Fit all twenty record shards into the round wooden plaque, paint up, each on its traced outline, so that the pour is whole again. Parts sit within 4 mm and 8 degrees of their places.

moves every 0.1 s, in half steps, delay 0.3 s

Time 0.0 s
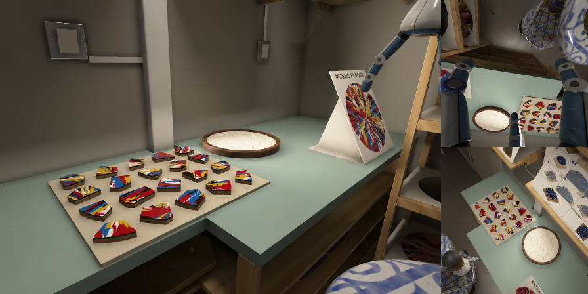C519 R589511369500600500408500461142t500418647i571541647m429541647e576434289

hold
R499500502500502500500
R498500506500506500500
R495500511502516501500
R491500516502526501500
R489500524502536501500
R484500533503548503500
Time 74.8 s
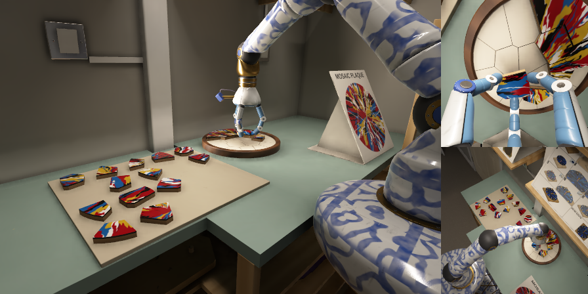C519 R524558469501600500562500579050t500468647i529517647m471517647e559465405

R523508565503550500500
R515508546503534500500
R509506524502516501500
R504502508502504501500
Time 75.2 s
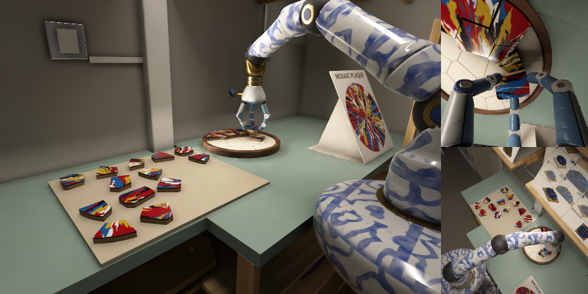C519 R531559488501600499593500537050t500468647i529517647m471517647e559479416

hold
hold
hold
hold
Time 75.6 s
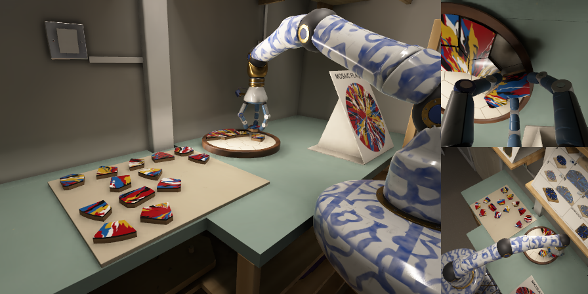C519 R532560493500600500597500526050t500468647i529517647m471517647e560483418

R497504500501500498500
R494510501504500498500
R497510500
R500506500i493495497m506494498
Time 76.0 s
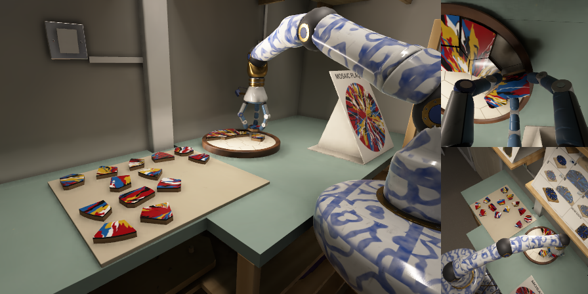C519 R532561493501600500596499526050t500468647i529517647m471517647e560483418

R498504499
R495502496
hold
hold
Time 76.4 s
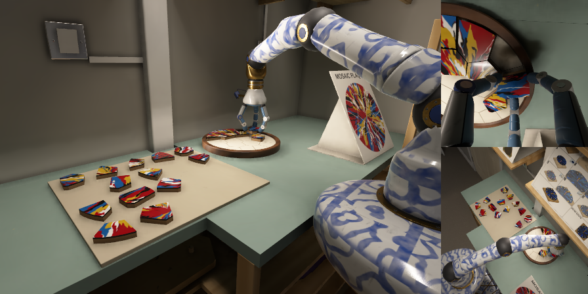C519 R532563493501600502596499526050t500467647i528516646m470516647e559483417

hold
R500498503499498502500
R500498503497496500500
R502500501497496500500
hold
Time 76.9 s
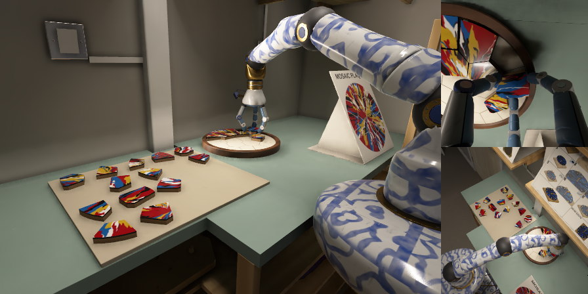C519 R531563493500600501596499527050t500467647i528516646m470516647e559483417

hold
hold
Rt500503499i497498499m504498499
Rt500501500i499500500m501500500
Rt500499500i501500500m499500500
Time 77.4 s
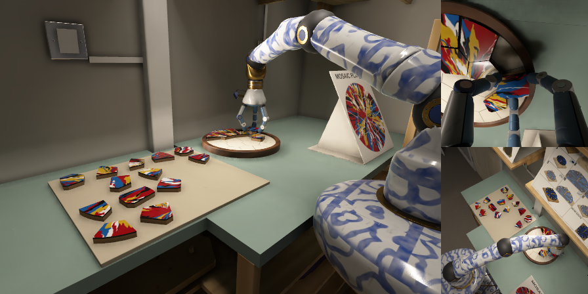C519 R531563493500600500596500529052t500466647i529517646m470517647e559484418

Rt500498500i501501500m498501500
Rt500498500i502501500m498501500
Rt500497500i502501500m498501500
Rt500497500i503502500m498502500
hold
Ri502501500
hold
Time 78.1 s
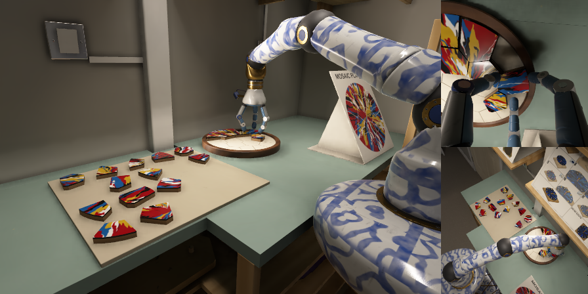C519 R531563493500600500596500529057t500463647i531518646m467518647e559484418

R500492500
R500476500
R500474500
R500486500
hold
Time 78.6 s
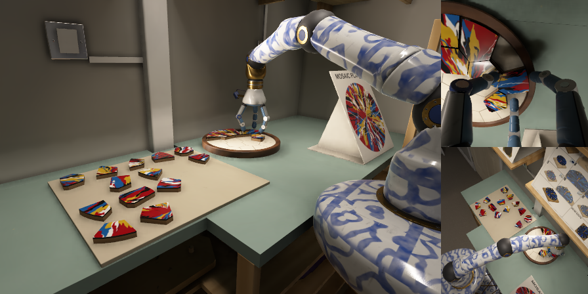C519 R531561493500600500596500529060t500462647i533519646m466519647e560483418

hold
R486490479500494500500t500502500i499499500m502499500
R469480459500488500500t500504499i496498499m505497499
R448478436500484500500t500501500i499499500m502499500
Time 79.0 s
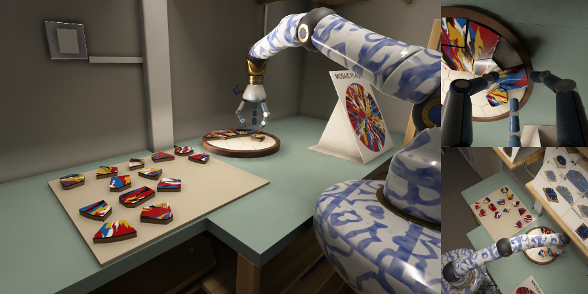C519 R531559493500600500596500529060t500462647i533519646m466519647e560483418

R435484420500478500500
R426490409500474500500t500499500m499501500
R423494404498474499500
R421498402498472499500e479468451
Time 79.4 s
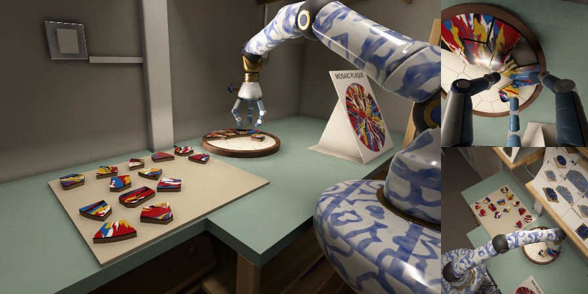C519 R523555482500600501592500538055t500464646i531518646m469517647e555472408

R423500404498472499500
R423498404500474500500
R423498404499474502500
R423500404497472500500
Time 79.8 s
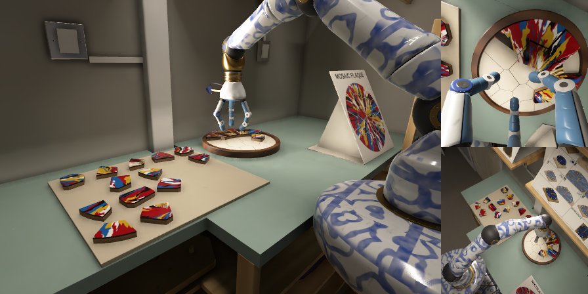C519 R506554461500600501582499557057t500464646i532518646m469518647e550464397

R421500405498472499500
R420500404500474500500
R421500402499474502500
R423500404499472502500
